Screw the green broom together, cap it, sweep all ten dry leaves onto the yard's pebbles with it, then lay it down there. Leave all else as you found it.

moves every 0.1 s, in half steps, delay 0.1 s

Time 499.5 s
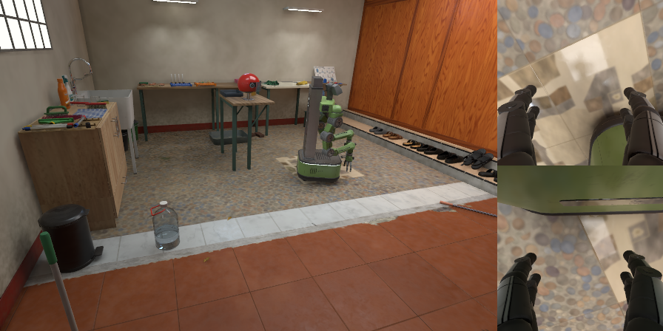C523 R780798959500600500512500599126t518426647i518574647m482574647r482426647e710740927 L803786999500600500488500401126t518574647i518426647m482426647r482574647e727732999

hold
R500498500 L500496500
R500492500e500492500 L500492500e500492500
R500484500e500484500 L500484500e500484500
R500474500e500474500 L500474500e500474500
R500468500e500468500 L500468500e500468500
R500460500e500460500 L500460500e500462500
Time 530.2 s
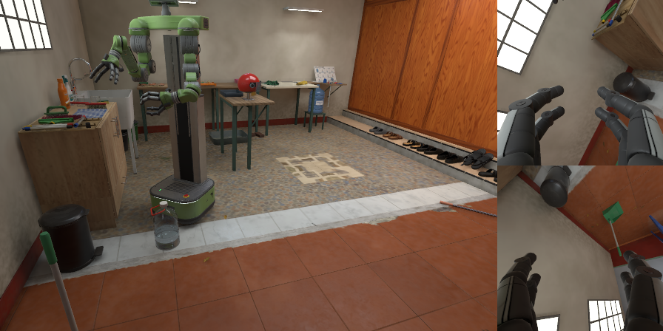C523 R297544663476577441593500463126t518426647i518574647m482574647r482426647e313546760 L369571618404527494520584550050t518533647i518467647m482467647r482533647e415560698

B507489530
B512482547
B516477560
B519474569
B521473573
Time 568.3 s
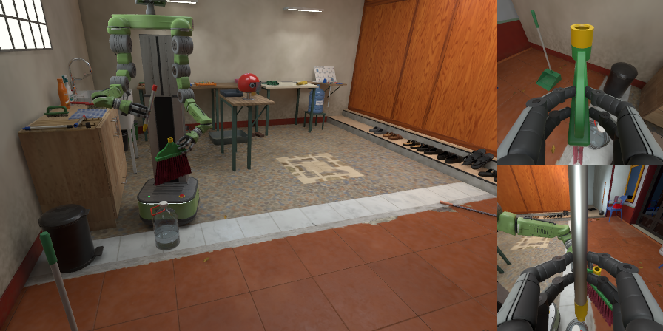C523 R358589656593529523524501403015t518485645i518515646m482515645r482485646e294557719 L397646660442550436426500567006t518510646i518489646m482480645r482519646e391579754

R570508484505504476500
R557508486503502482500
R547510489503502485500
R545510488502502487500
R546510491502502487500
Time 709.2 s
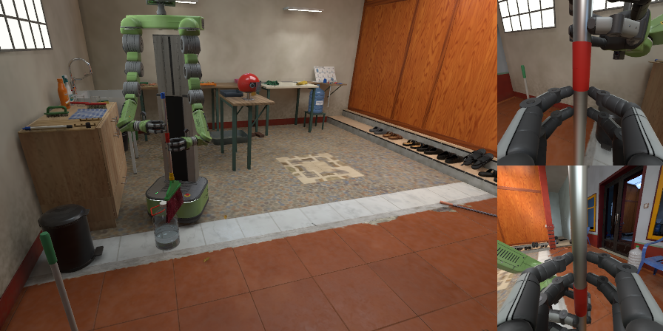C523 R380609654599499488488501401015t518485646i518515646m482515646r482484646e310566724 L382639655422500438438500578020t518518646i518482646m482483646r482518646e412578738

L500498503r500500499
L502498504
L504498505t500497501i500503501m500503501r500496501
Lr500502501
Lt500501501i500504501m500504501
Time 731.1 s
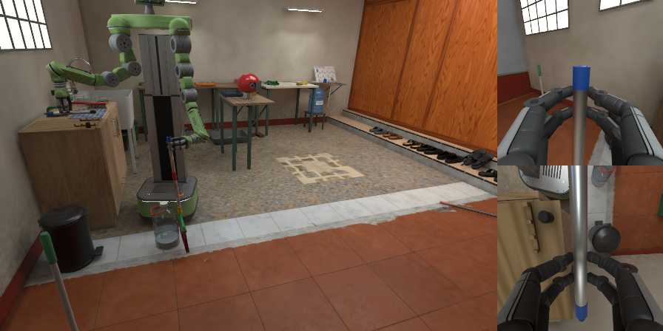C523 R223596683502600501527500404015t518485646i518516646m482516646r482485646e270552738 L384639658432501426426501568015t518515646i518485647m482485646r482515645e400577743

R627480473504504488500e537478510
R626482475505502486500e531480508
R626484475503502482500e525484503
R625488476505502476500e518484498 Le501500498
R626492479507502470500e513490492
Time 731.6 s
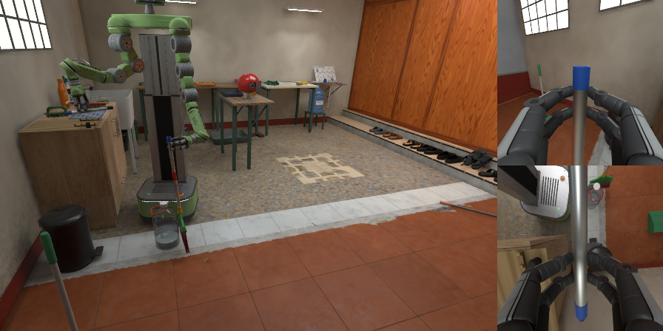C523 R255591676513599503525500403015t518485646i518516646m482516646r482485646e280547741 L384639658432501426426501568015t518515646i518485647m482485646r482515645e401577742

R625494484507502466500e510490490
R624496485510502463500e507492487 Lt501473485i499538476m499536479r499468483
R625498486509502460500e506494485 Le501500498
R627500485510502458500e507506483
R627500485509502457500e508514481
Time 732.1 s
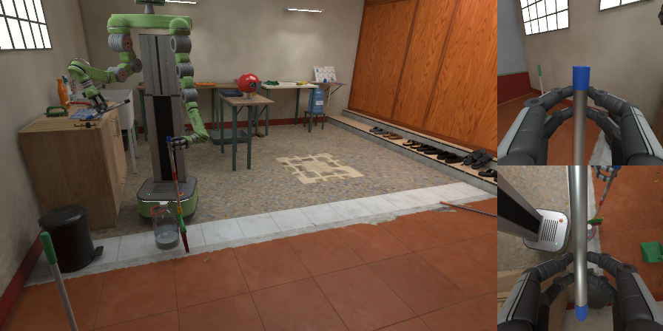C523 R288590672541591510523500403015t518485646i518516646m482516646r482485646e283545739 L384639658432501426426501568015t519515646i518485647m482485646r482515645e400577743

R625500484509502457500e508516479
R625500484510502455500e508512479
R626502482509502453500
R624502481511502451500
R623504480511502451500
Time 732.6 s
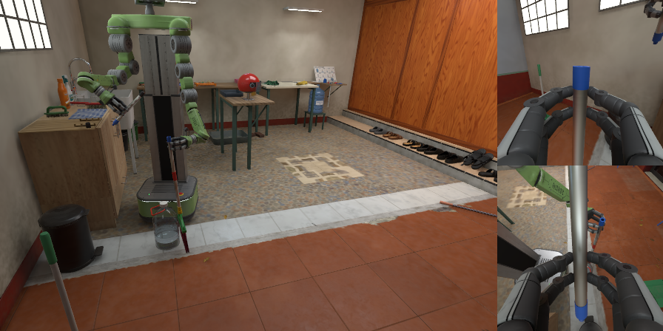C523 R321590667571568517523500403015t518485646i518516646m482516646r482485646e285548734 L384639658432501426426501568015t519515646i518485647m482485646r482515645e400578744

R623504480509502450500
R623504480509502450500e519536467
R620504480509502453500e523534465 Le507494490
R606504483508502459500
R592504485507504466500
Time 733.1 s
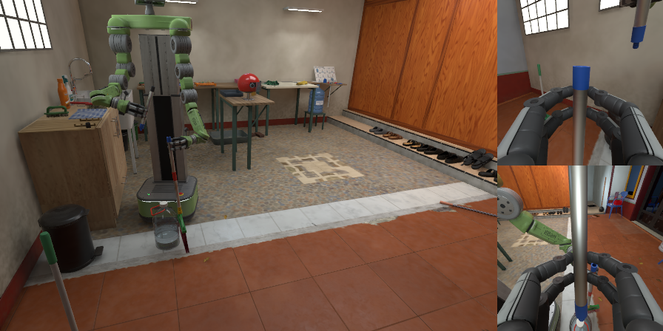C523 R352590662592532522523500403015t518485646i518516646m482516646r482485646e290555725 L384639658432501426426501568015t519515646i518485647m482485646r482515645e399578744

R574510489505504472500
R560510491504502478500
R549510493503502482500
R545508493503502485500
R545508493502502487500
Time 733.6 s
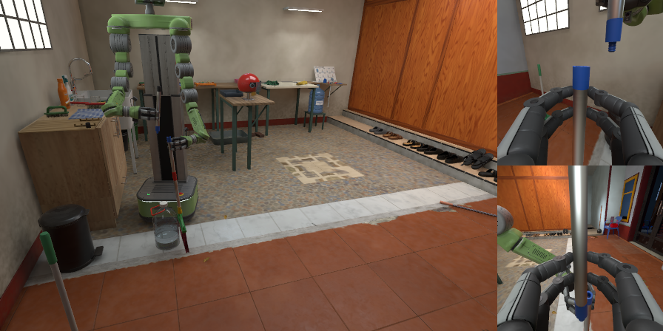C523 R369592659597511522522500402015t518485646i518516646m482516646r482485646e295557717 L384639658432501426426501568015t519515646i518485647m482485646r482515645e400577743

R543508494502502487500
R540508496503500490500
R532508496503500490500
R524504497
R514502500501502496500
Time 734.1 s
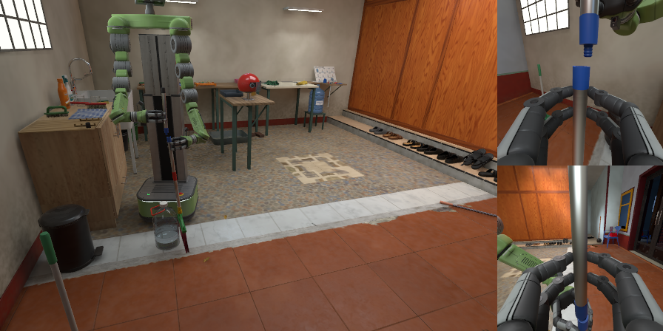C523 R380594657597501522522500403015t518485646i518516646m482516646r482485646e301557709 L384639658432501426426501568015t519515646i518485647m482485646r482515645e400577743

R506498502
hold
hold
hold
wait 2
R496498502 Li500539475r499468484
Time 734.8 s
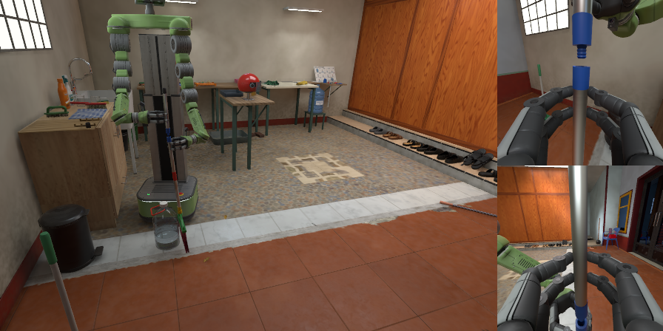C523 R381594657598499521521500402015t518485646i518516646m482516646r482485646e302556708 L384639658432501426426501568015t519515646i518485647m482485646r482515645e400577743

hold
R496498502
hold
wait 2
R499502504
R501506506
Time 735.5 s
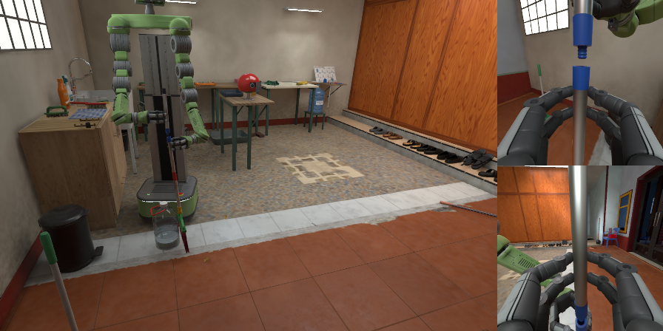C523 R381594657598500521521500402015t518485646i518516646m482516646r482485646e302556708 L384639658432501426426501568015t519515646i518485647m482485646r482515645e400577743

R501512506
R499514504
R499514504
R499508502500504500500
R499504504500516500500
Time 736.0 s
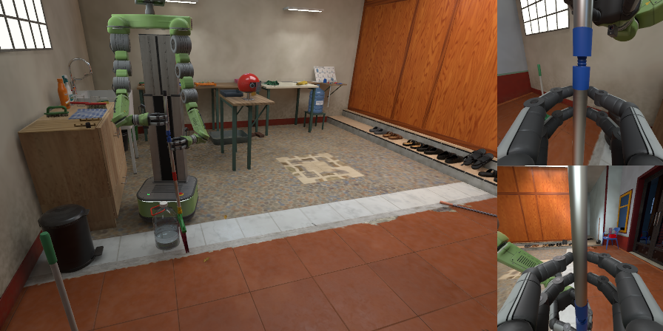C523 R381598657598499521521500402014t518485646i518516646m482516646r482485646e303557707 L384639658433501426426501567013t519514645i518485646m482485646r482514645e400577743

R500502507500528500500
R499500512499538502500t500525487i500464479m500465480r500535478
R499500512499546502500 Lt500475487i500539476
R499500512499548502500
R500500510498550499500
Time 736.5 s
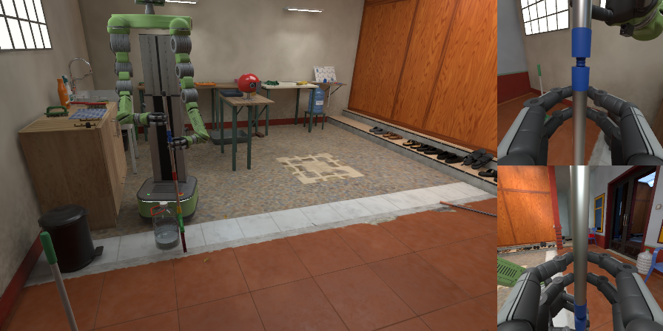C523 R382598657600499492492501400014t518485646i518516646m482515646r482485646e298564726 L384639658432500426426500568013t519514645i518485646m482485645r482514645e401577743

R503500507498550499500
R503500507500552500500
R503500507499552502500
R501498508497550500500
R501498506497544500500
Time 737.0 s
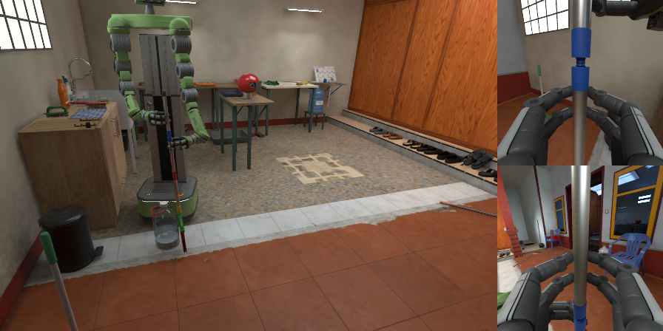C523 R382598657587499451451501413014t518486646i518516646m482515646r482484646e293568749 L384639658432500426426500568013t519514645i518485646m482485645r482514645e401577742

R501500506499536502500
R501498506500524503500
R499496504
R499492502
R500490500
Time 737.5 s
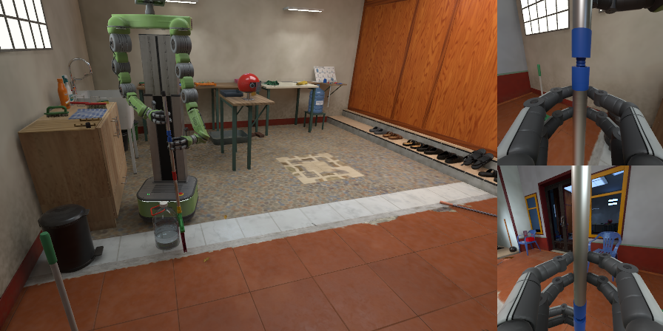C523 R382598658574500433433501426014t518486646i518516646m482515646r482484646e289573757 L384639658432500426426500568013t519514645i518485646m482485645r482514645e400577743

hold
R499492502
hold
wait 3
R499498502500500500500
hold
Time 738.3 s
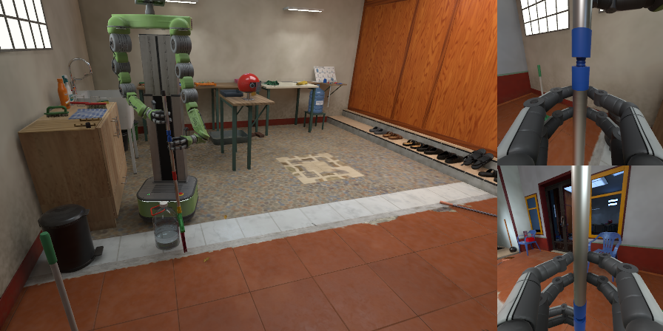C523 R382597658574500433433501426014t518486646i518516646m482515646r482484646e289573757 L384639658432500426426501568013t519514645i518485646m482485645r482514645e400577743

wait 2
Rt500521490i500468484m500470485r500531483
Rt500509497i500486495m500487495r500514495
Rt500499500i500500501m500500501r500500501
Rt500499500i500501500m500501500r500499500
Rt500499499i500501499m500501499r500499499
Rt500498499i500501499m500501499r500499499
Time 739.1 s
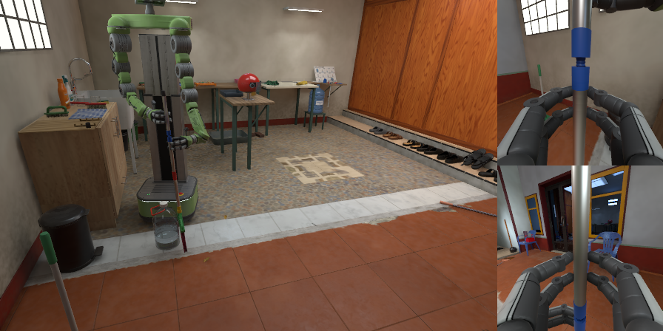C523 R382597658574500433433501426019t518484646i518518647m482517647r482482647e289573757 L384639658432500426426500568013t519514645i518485646m482485645r482514645e400577743

R498502503t500496500i500503500m500504500r500496500
Rt500493501i500507500m500507500r500492500
Rt500494501i500506500r500494500 Lt499475487i501539475m501535479r501469485
Ri500503500m500504500r500497500 L497496500499500502500
Rt500498500i500501500r500499500
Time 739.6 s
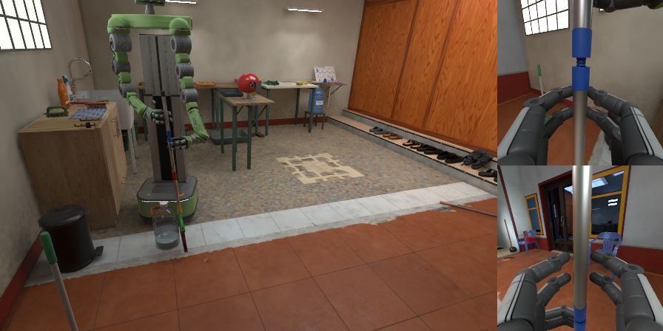C523 R382597658574500433433501426031t518477646i518524646m482523646r482476646e289573757 L384639658432500426426500568014t519515645i518485646m482485645r482514645e400577743

R498494503499496504500t500495500i500504500m500505501r500496501 L499496502
R496486502497492510500
R494478501496486519500
R493476500497482528500r500498500
R491472499497476535500e509426484
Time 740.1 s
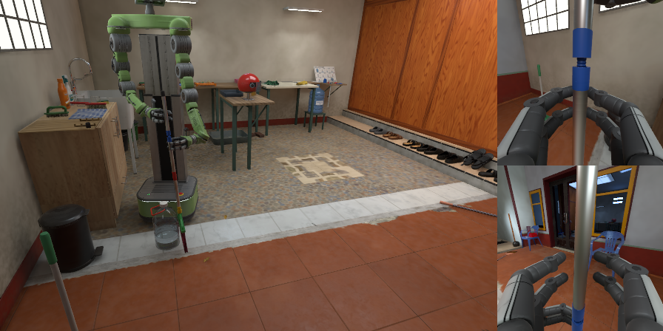C523 R382595658577504437437495423041t518471647i518528647m482529647r482472647e290568756 L384639658432500426426500568014t518515646i518485646m482485645r482514645e401577742

R492468497498472540500 Le500500500
R493462495499468546500
R492462497499468546500e513438468
R492458494499468546500e514462466
R492460494498468548500e518476458
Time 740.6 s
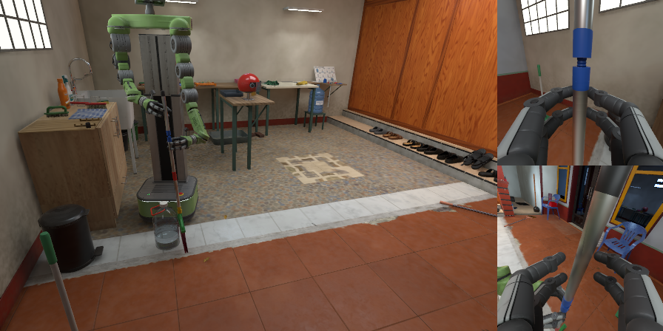C523 R380588657584532457463476410042t518471647i518529647m482529647r482471647e292549751 L384639658432500426426500568014t518515646i518485646m482485645r482514645e401577742

R493458493498468548500e523480450
R495460494498468548500e528482444
R498458496498468548500e534480436
R500458497499468546500e539476432
R500460497499468546500e546474429 Le503496495
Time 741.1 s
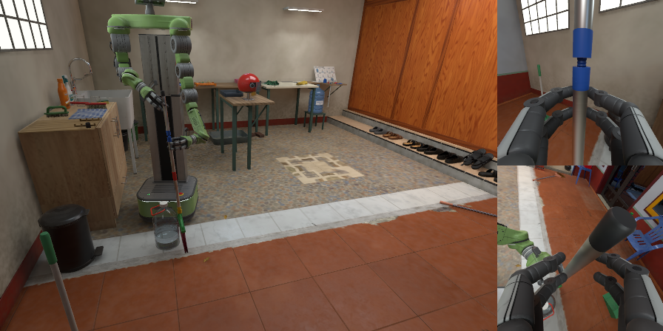C523 R379579656573565478502466406042t518471647i518529647m482529647r482471647e298544739 L384639658432500426426500568014t518515646i518485646m482485645r482514645e400578743

R500462497498466548500e551470428
R502460497498466548500e557458430
R502460497498468548500e558444436
R502460497498468548500
R504460498498468548500
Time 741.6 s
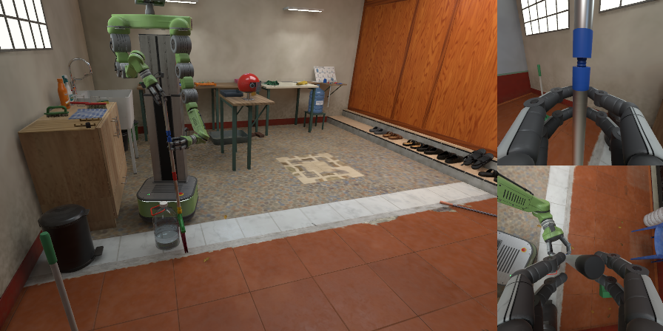C523 R379570655545589494541474413042t518471647i518529647m482529647r482471647e311535722 L384639658432500426426500568014t518515646i518485646m482485645r482514646e400577743

R506462499499468546500
R507462500499470543500e564438462
R504466501498472538500e558456470
R503474500497480528500e544472480
R499484502497488518500e528482488
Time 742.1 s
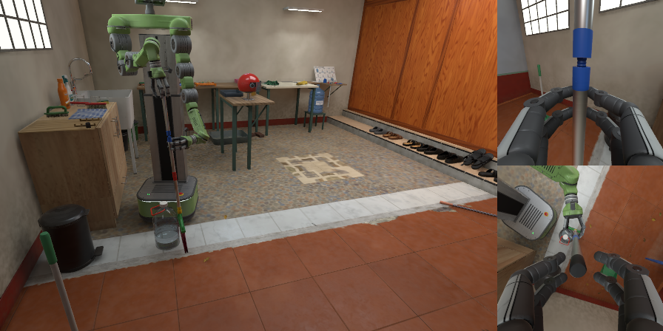C523 R380562654508600500570494428042t518471647i518529647m482529647r482471647e326519712 L384639658432500426426500568014t518515646i518485646m482485645r482514646e400577743

R498492503e515492493
R498496503499498502500
hold
hold
hold
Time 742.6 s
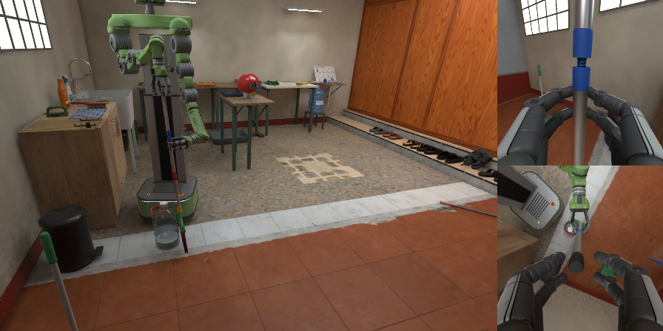C523 R380560654500600499574500433042t518471647i518529647m482529647r482471647e330516711 L384639658432500426426500568014t518515646i518485646m482485645r482514646e400577743

R500496497500452500500t500502500i500498500m500498500r500502500
R502496494500404500500t500505500i500495500m500494500r500505500
R505494493500380500500r500505500
R507496497500378500500t500504499i500494499m500494498r500506499
R510496503500376500500t500510497i500485496m500485495r500515495e512500494
